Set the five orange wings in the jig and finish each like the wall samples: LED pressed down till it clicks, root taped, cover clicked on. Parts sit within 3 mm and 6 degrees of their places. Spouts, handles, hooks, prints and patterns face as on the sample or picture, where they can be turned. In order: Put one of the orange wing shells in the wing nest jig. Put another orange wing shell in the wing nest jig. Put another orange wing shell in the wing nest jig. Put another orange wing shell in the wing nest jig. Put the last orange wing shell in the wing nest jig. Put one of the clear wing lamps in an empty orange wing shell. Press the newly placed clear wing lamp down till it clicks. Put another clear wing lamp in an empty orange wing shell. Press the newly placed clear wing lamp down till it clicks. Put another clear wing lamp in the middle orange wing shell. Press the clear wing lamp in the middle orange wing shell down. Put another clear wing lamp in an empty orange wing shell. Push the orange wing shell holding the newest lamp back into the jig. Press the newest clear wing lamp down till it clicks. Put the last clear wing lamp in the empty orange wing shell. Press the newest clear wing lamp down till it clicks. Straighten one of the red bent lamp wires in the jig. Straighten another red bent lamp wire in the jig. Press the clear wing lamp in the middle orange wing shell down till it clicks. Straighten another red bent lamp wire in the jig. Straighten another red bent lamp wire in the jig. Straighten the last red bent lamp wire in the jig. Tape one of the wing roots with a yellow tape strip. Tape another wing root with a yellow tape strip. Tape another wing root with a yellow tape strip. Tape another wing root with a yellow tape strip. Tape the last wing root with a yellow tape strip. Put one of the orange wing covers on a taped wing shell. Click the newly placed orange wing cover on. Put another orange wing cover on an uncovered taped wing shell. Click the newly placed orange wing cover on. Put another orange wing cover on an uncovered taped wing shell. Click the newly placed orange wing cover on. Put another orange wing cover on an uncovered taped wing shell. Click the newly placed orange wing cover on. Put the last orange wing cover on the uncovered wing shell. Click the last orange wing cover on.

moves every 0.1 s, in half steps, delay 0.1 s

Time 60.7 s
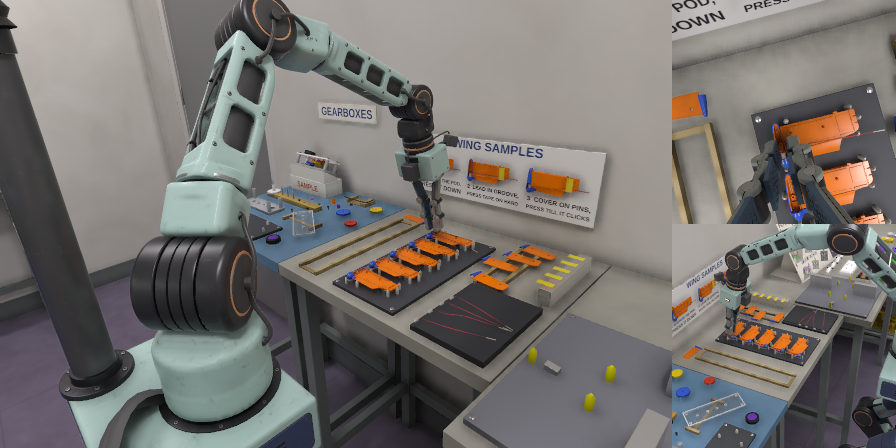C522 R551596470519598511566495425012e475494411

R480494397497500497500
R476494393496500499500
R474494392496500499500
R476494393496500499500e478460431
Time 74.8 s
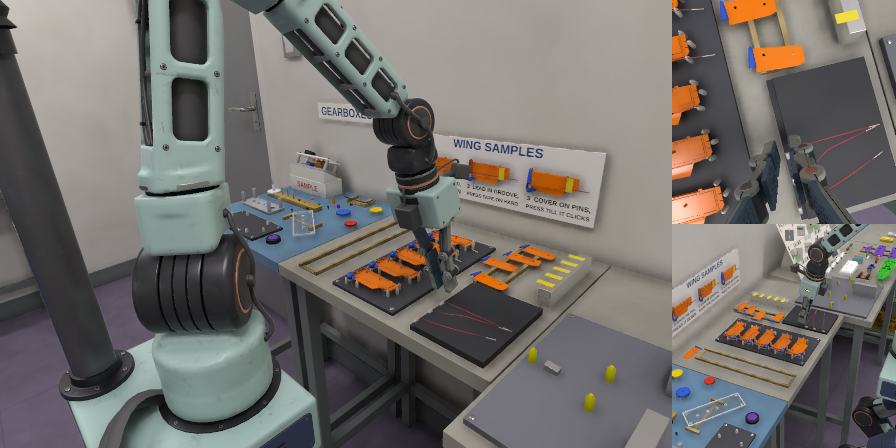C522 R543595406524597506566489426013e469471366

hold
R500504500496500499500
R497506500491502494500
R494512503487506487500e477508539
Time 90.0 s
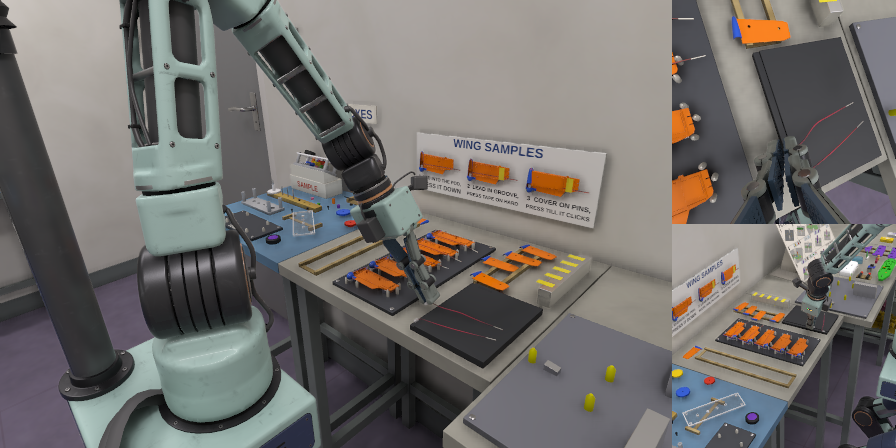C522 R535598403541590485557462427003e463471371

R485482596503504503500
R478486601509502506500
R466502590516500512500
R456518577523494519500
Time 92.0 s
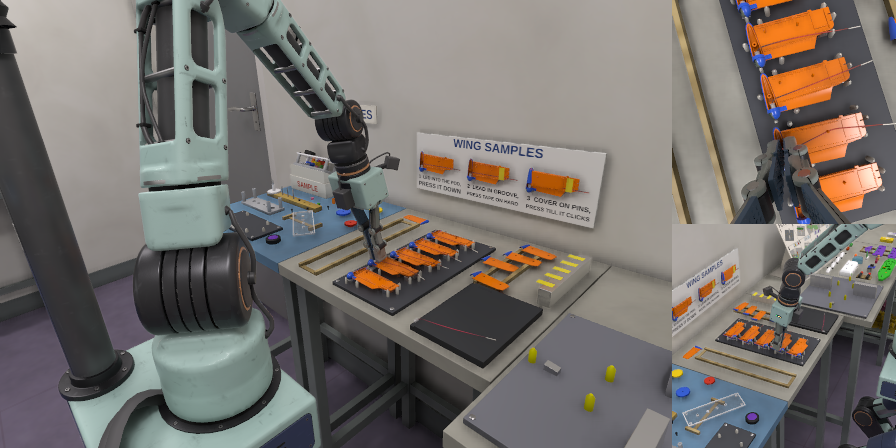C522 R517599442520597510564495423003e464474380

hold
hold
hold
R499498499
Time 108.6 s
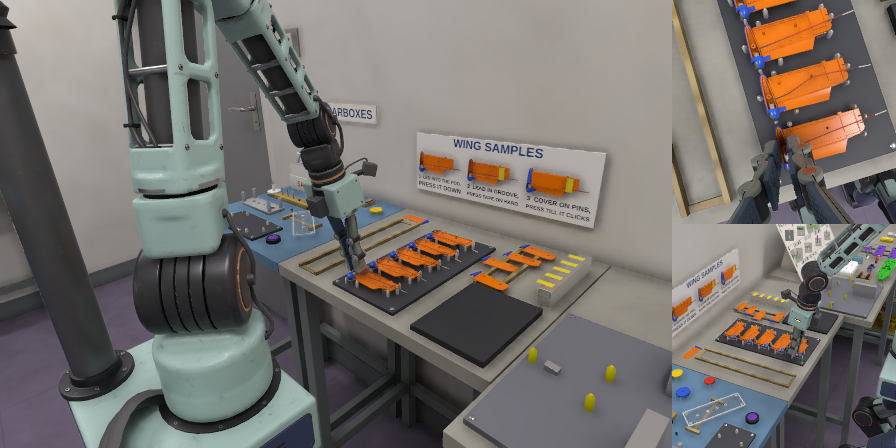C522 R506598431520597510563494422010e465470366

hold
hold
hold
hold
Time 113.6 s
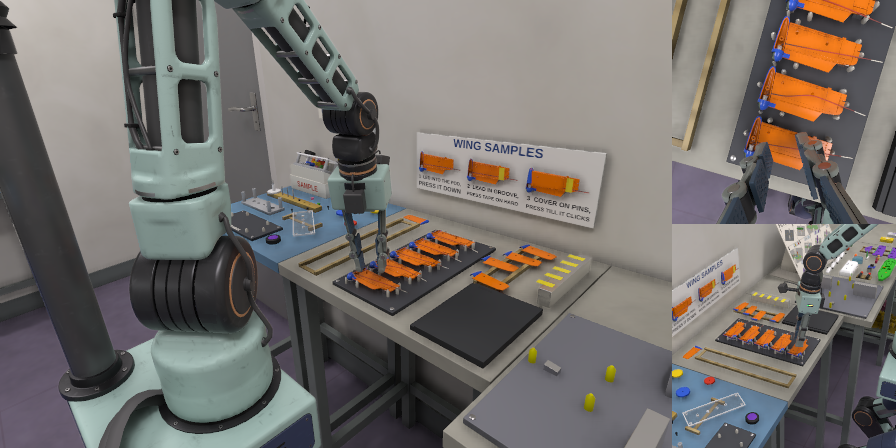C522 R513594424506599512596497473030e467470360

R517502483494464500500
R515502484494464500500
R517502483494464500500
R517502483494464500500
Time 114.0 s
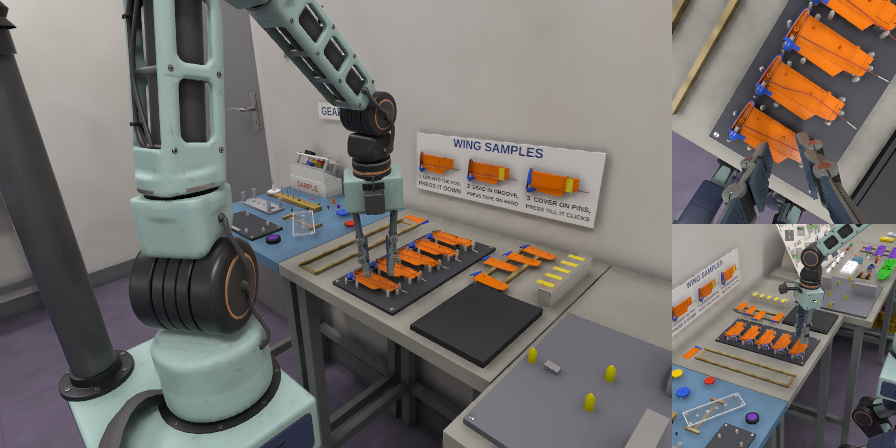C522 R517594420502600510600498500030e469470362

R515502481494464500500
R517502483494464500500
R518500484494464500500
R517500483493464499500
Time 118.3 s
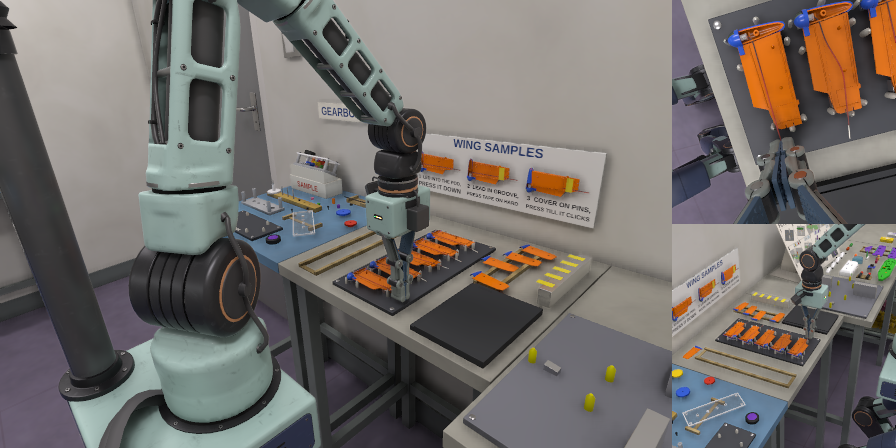C522 R525601409500600499575501566000e473472370

hold
hold
R500500500500500500530
hold
hold
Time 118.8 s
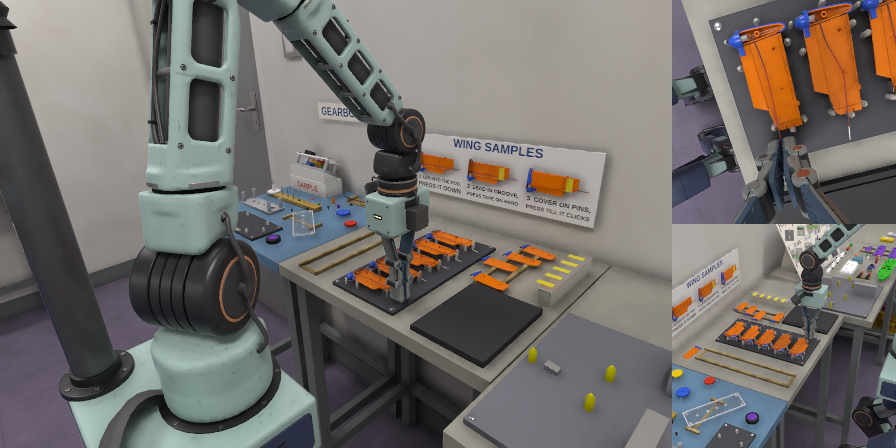C522 R524601409500600499575501566005e473472370

hold
hold
hold
R501498501
R503488503
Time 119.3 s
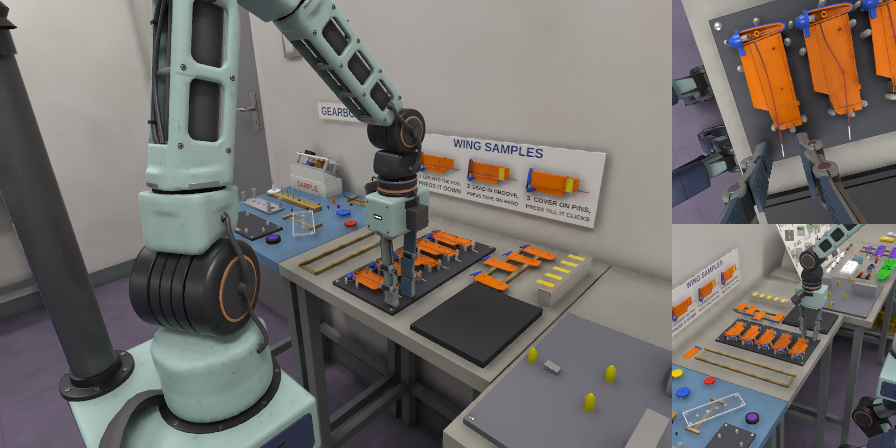C522 R524601409500600499575501566030e473472370

R503476506
R504470507
R504472507
R501484504
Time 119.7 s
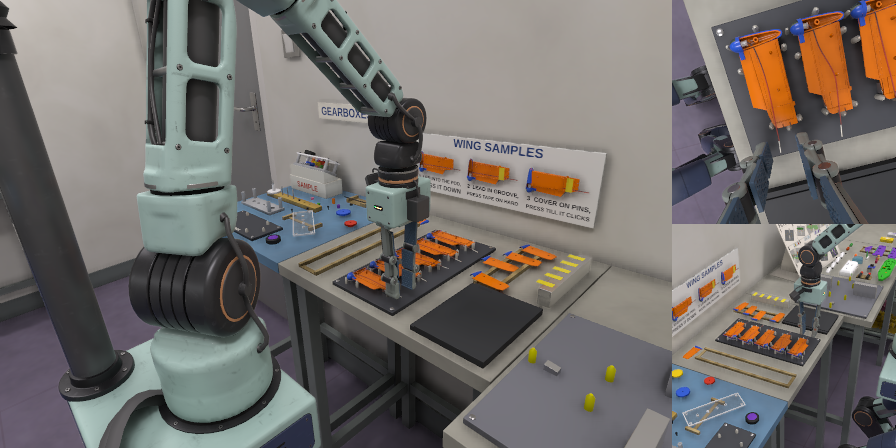C522 R525597410500600499575500566030e472471368

hold
hold
hold
R511502508500500500488
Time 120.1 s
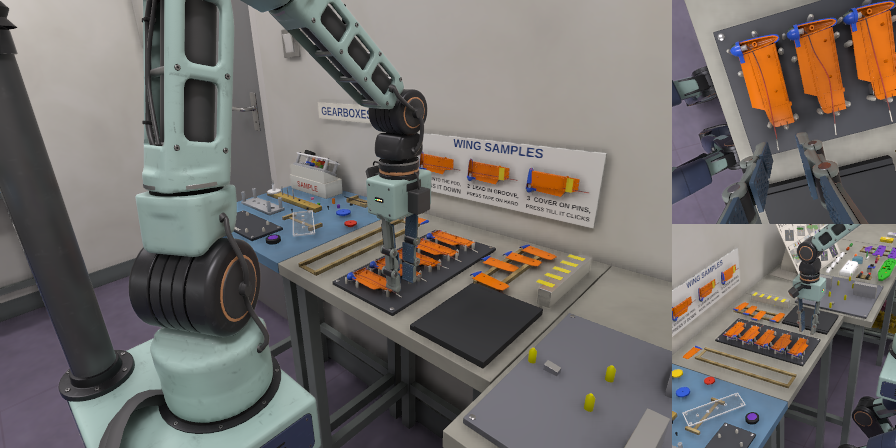C522 R525595410500600499575501566030e472471367

R522502518
R534504531
R546506539
R544514537
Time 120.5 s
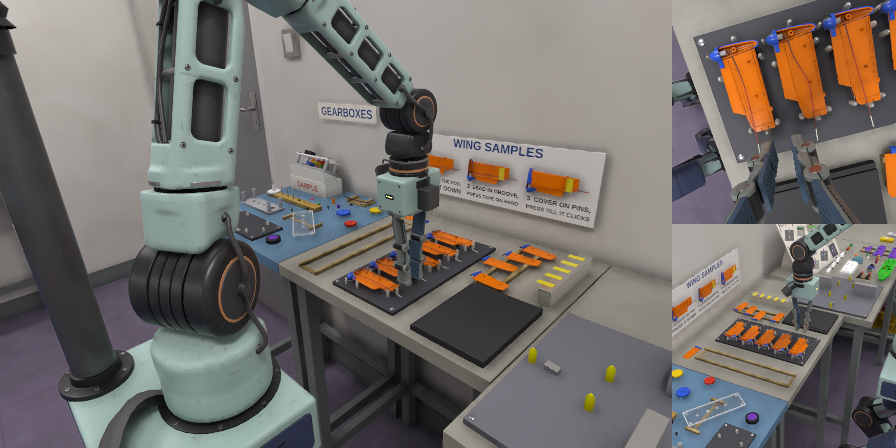C522 R531595415500600499575501566018e474472372

R534518528e521520548
R520522517
R507522507
R500514500
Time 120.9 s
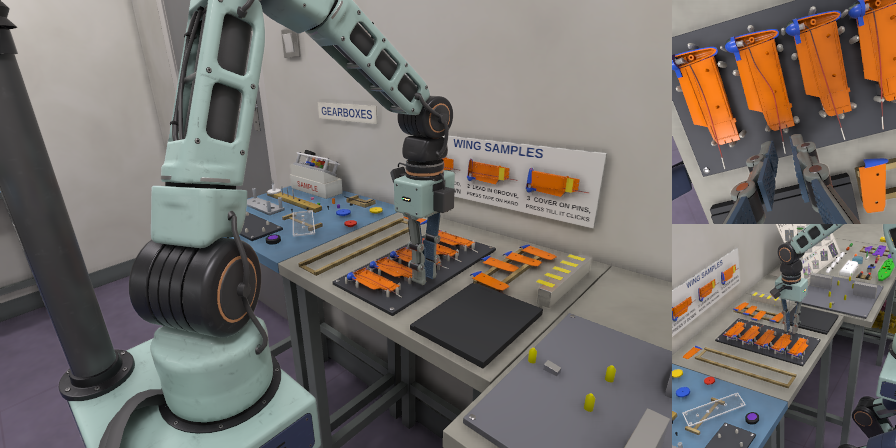C522 R537600421499600499575501566018e479477382

R500504500
R500500500
R500500500500500500482
hold
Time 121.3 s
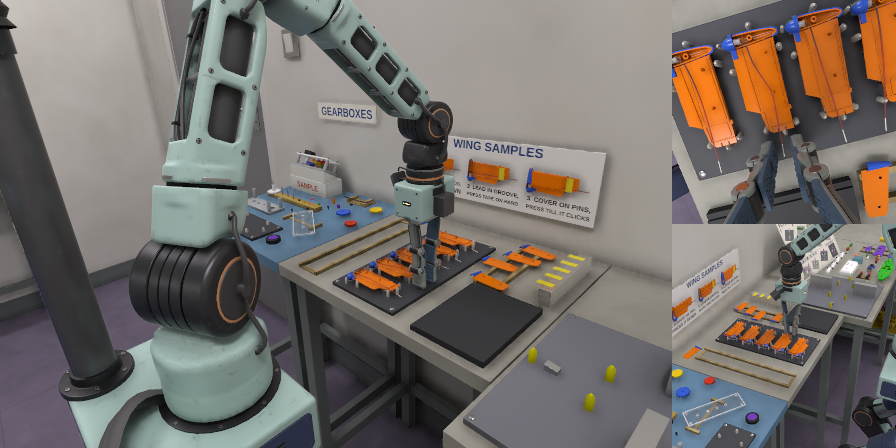C522 R537601421500600499575501566018e480477383

hold
hold
hold
hold
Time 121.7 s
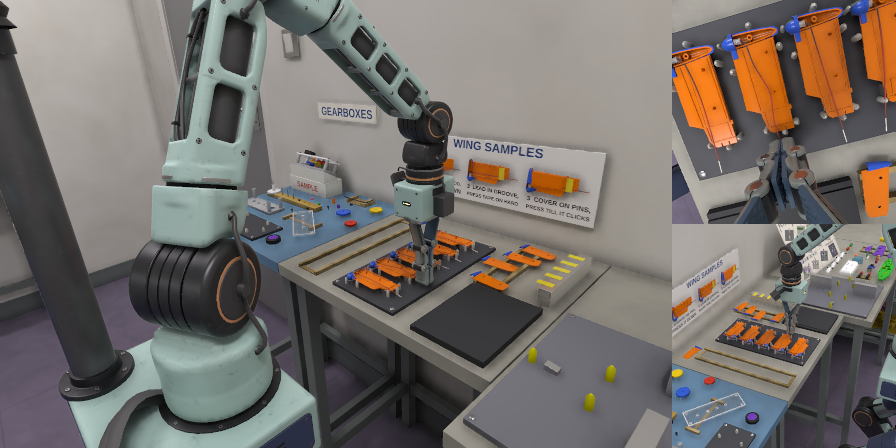C522 R537601421500600499575501566000e480477383

hold
hold
R496496496
R493494490
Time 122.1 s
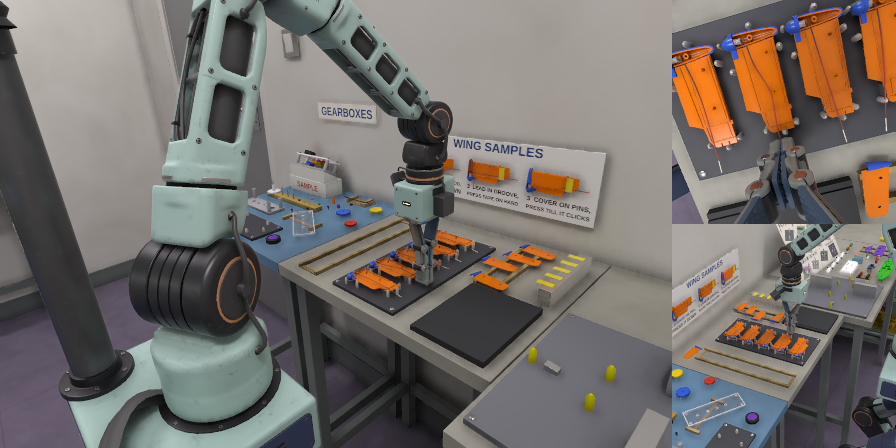C522 R537601421500600499575501566000e480477383

R496498487
R501504490
R506506491
R504506493
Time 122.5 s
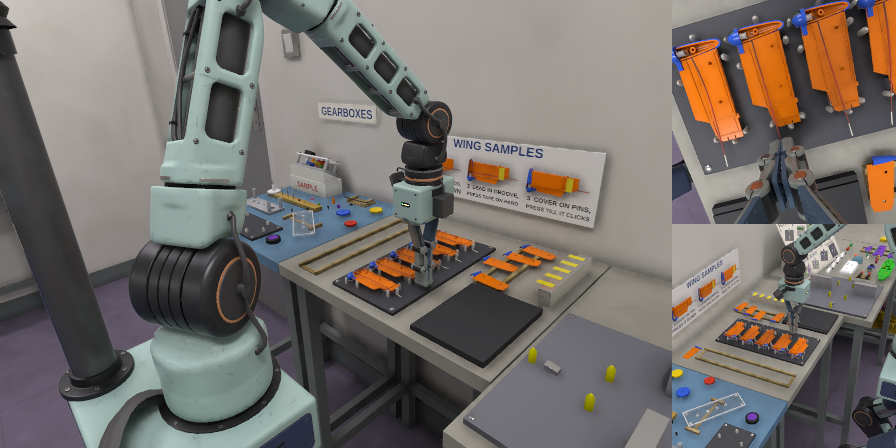C522 R537601418500600499575501566000e479476381

R500504497
R497502503
R496500507
R496500507
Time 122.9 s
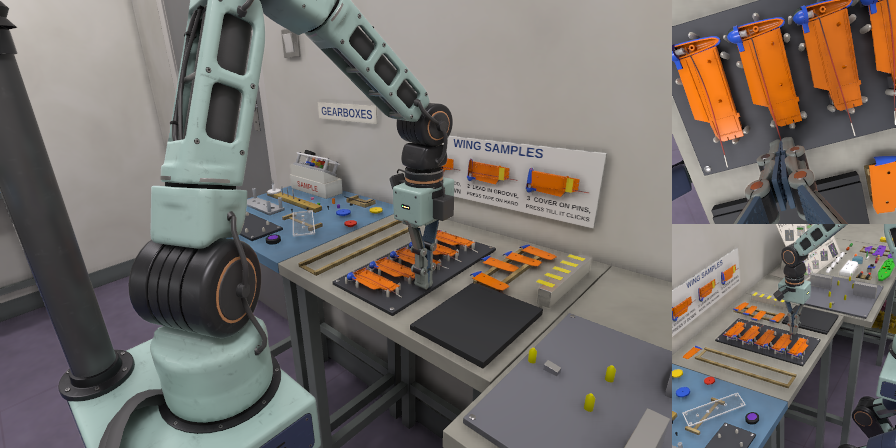C522 R536602418499600499575501566000e479476382

hold
hold
hold
R500500500501500501530
hold
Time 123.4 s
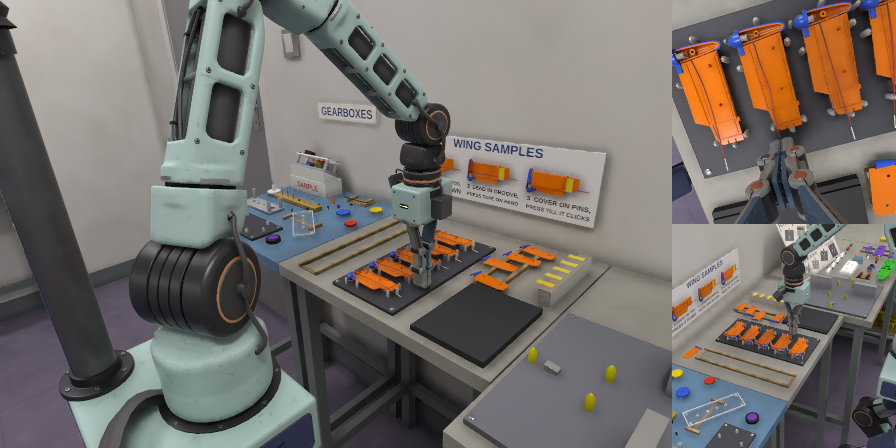C522 R536602419499600499575501566000e479476382

R500500500
hold
hold
hold
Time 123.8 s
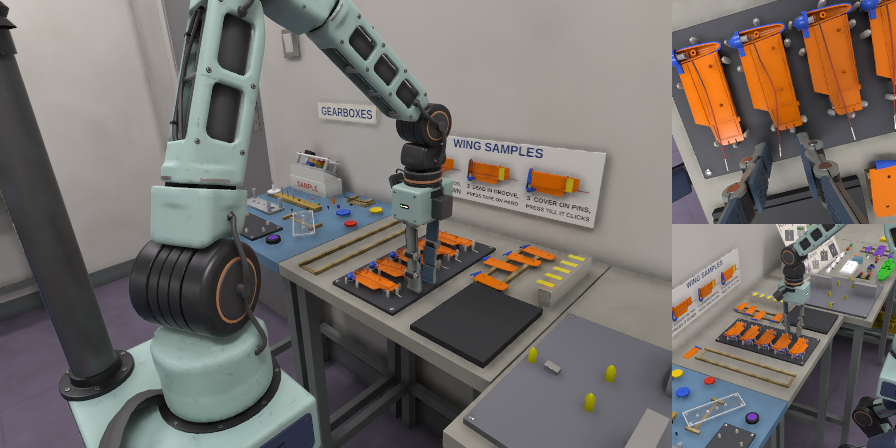C522 R536602419499600500575501566030e479476382

R501494501
R503480506
R504472507
R504472507
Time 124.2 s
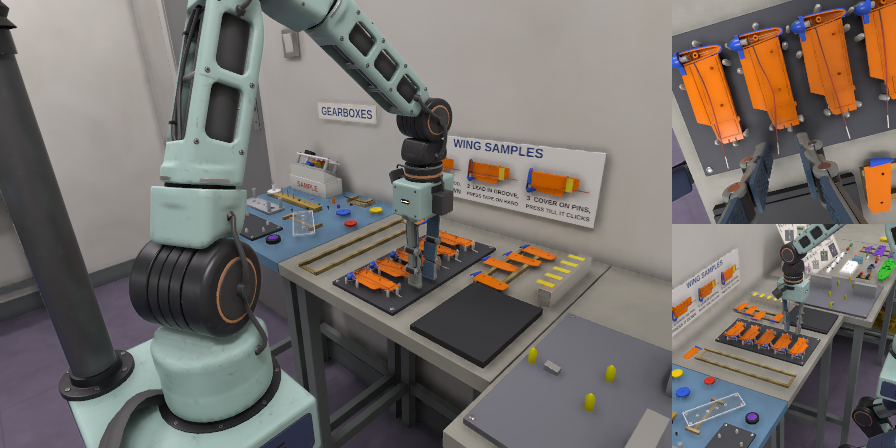C522 R536599420499600500575501566030e479476381

R503478506
hold
R500498500
hold
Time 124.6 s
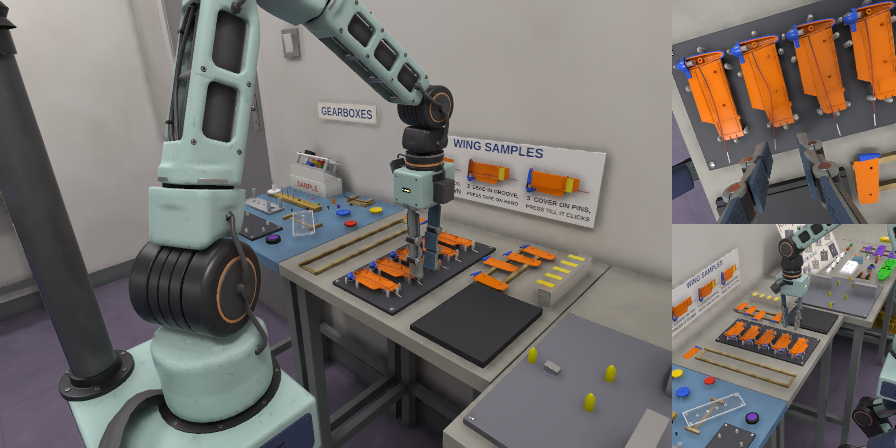C522 R537595421499600500575501566030e478475379

hold
R509502508500500500488
R523502519
R539504532
R547506540
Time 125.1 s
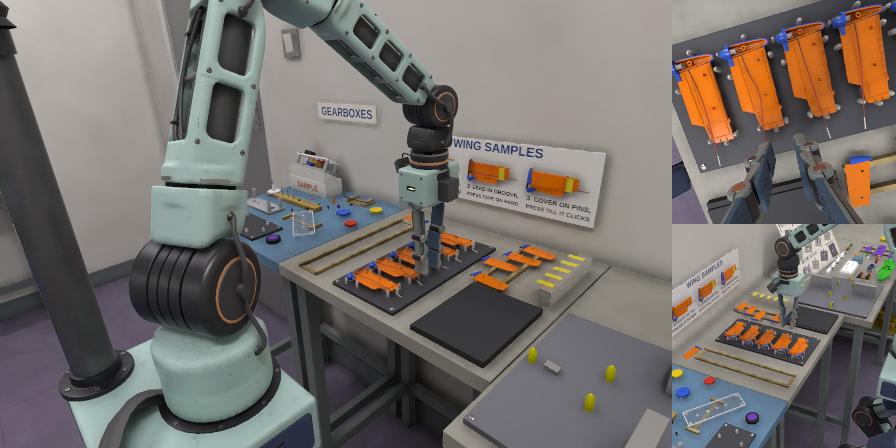C522 R540595424499600500575501566018e479477382

R545512540
R537518530e522526541
R520522517
R507524507
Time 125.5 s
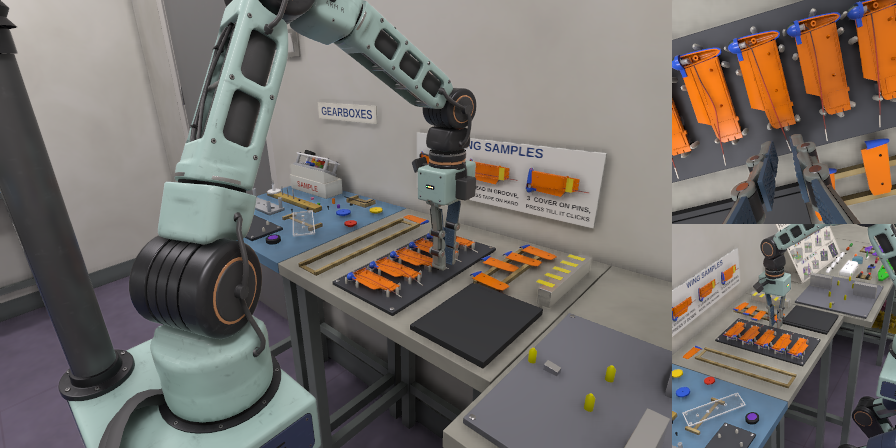C522 R549598431499600499575501566018e486482391

R501516501
hold
hold
R500498500499500499482
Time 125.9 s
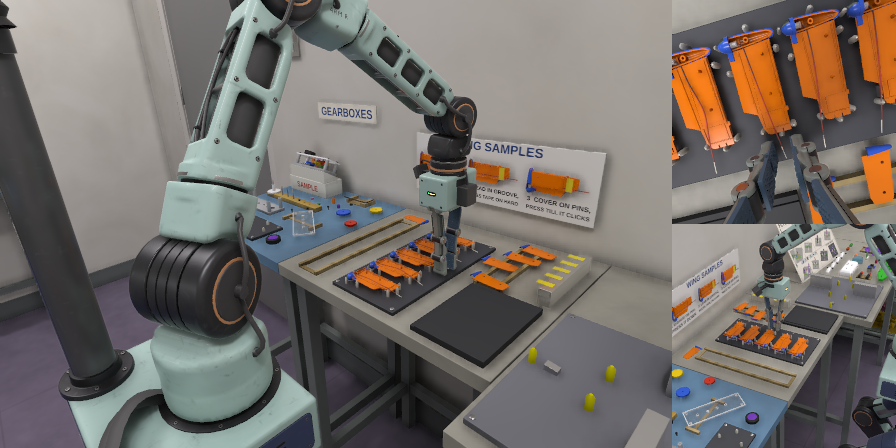C522 R549601432499600500575501566018e487484393

hold
R500500500
hold
hold
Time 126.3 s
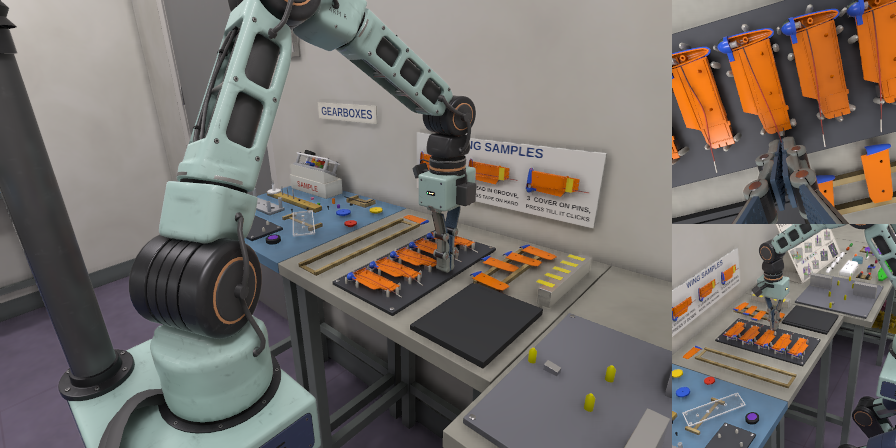C522 R549601432499600499575501566000e487484393

hold
hold
hold
hold
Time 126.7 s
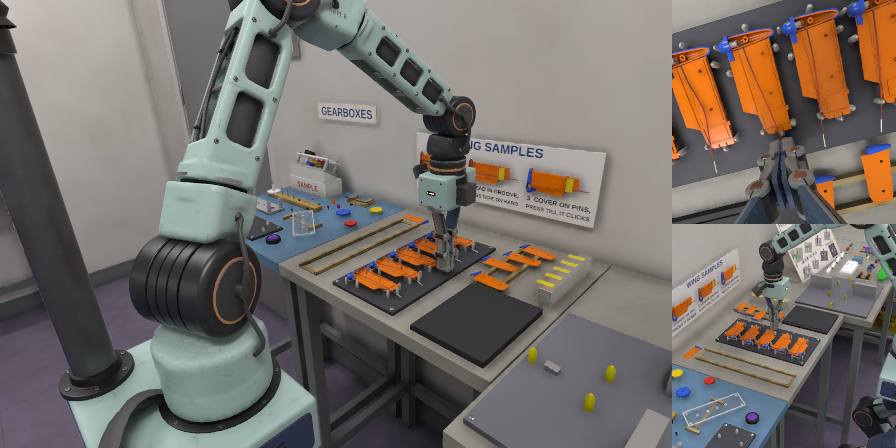C522 R549601432499600499575501566000e487484393

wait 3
R494496494
R491494489
R494498486
R498504487
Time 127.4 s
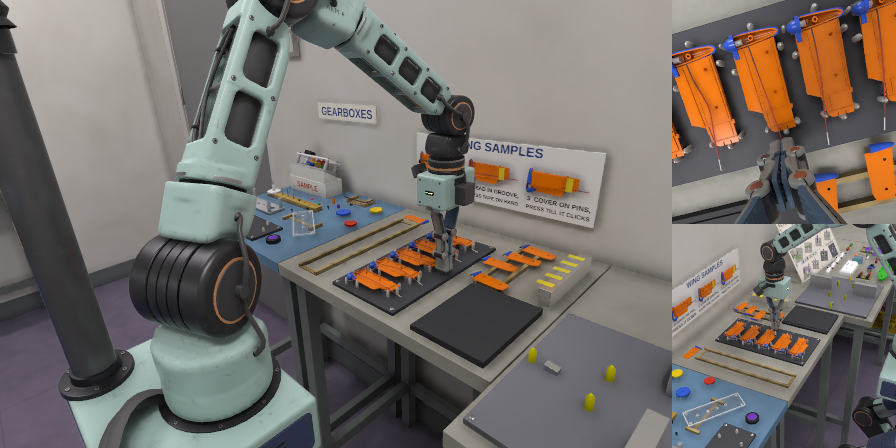C522 R548600430499600499575501566000e486483392

R503506489
R504504493
R501504499
R497502506
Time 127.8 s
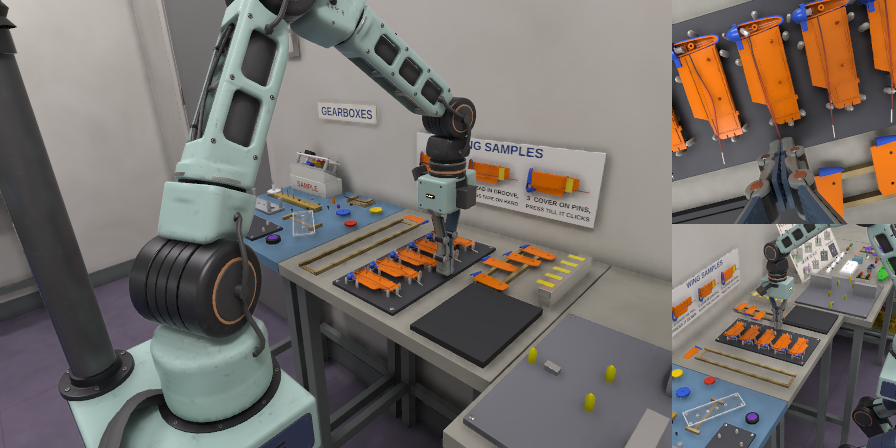C522 R549601428499600499575501566000e486483391

R494500509
R494500506
R497502503
hold
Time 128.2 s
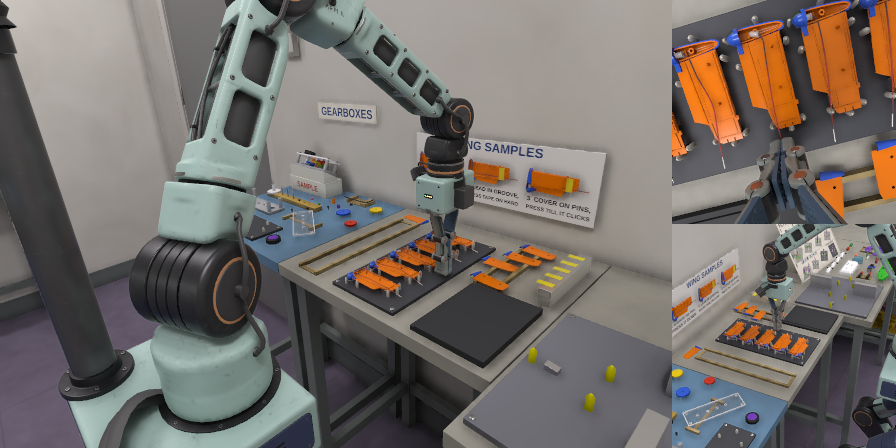C522 R548602429499600499575501566000e486483392

R499500501
hold
hold
hold
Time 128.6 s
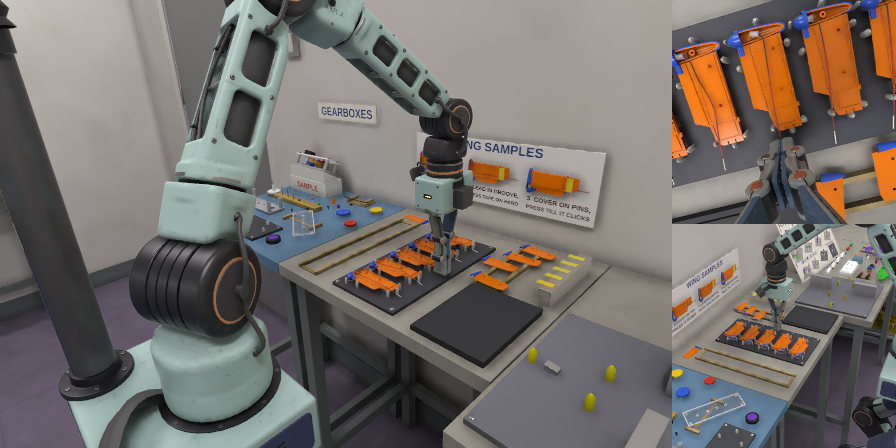C522 R548602430499600499575501566000e486483392

R500500500501500501530
hold
hold
hold
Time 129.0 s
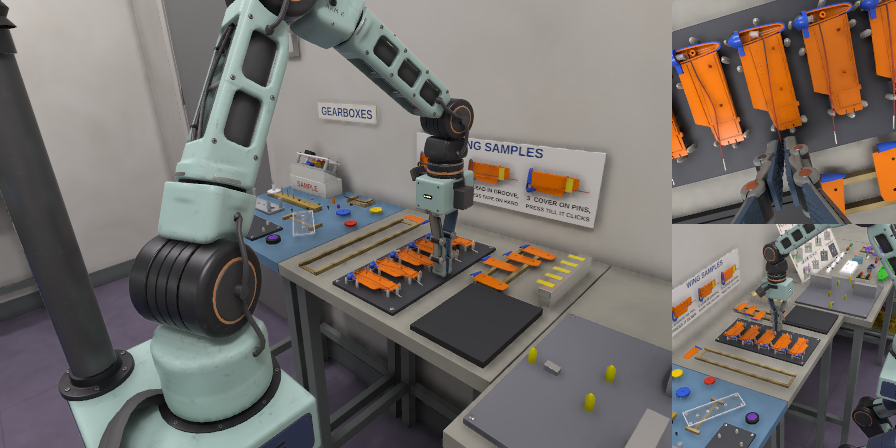C522 R548602429499600500575501566009e486483392

hold
hold
R501492501
R504480504
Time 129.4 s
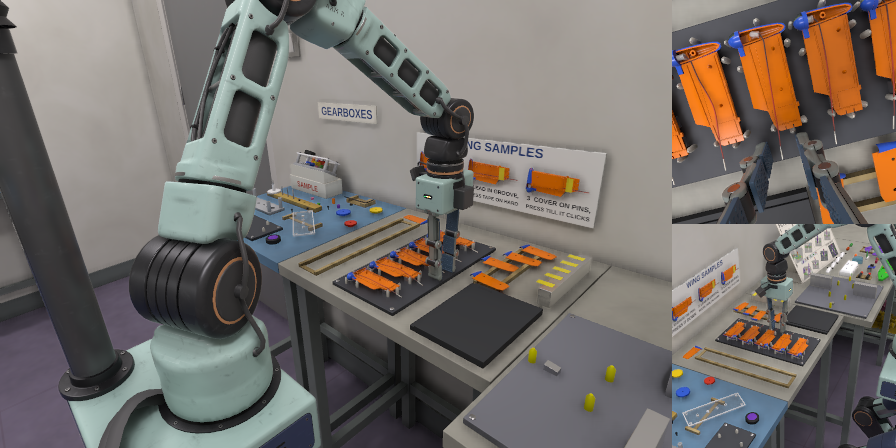C522 R548602430499600500575501566030e486483392

R504472507
R503472506
R503478506
hold
